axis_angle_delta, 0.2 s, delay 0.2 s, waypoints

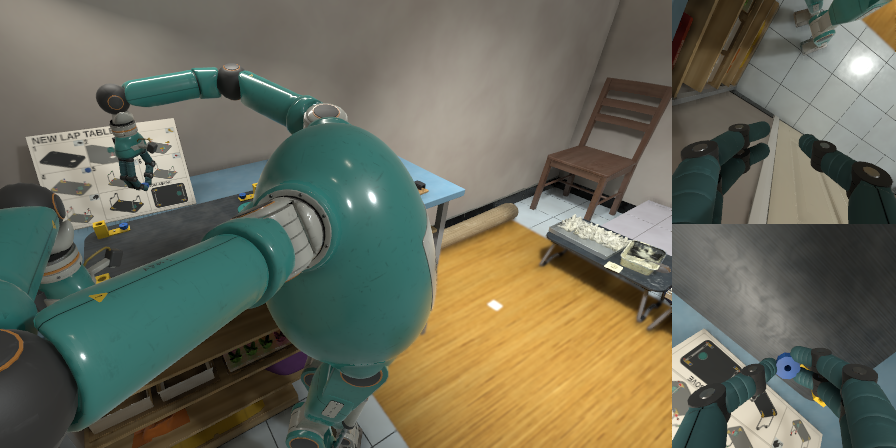R 562 -203 1022, 1 -6 -100, 10 99 -6, 12, tips 0 -14 145, 12 14 146, -12 16 146. L 307 316 1017, 0 -1 -100, -94 34 -1, 27, tips 0 23 145, 12 -21 147, -12 -21 147. Base. Camera -116 626 1466, 13 -83 -54, -99 -15 -1

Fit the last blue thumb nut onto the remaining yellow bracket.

right position: -1.8 10.5 -0.2; rotation: 0.03 0.06 1.00 36.6; gripper: 0.0; thumb: 0.0 1.4 -0.6; index: 0.0 -0.8 -0.3; middle: 0.0 -1.3 -0.5
left position: 0.0 0.0 -0.1; rotation: -0.06 0.01 1.00 0.5; index: 0.0 0.0 0.0; middle: 0.0 0.0 0.0
base: 0.0 0.0 0.0
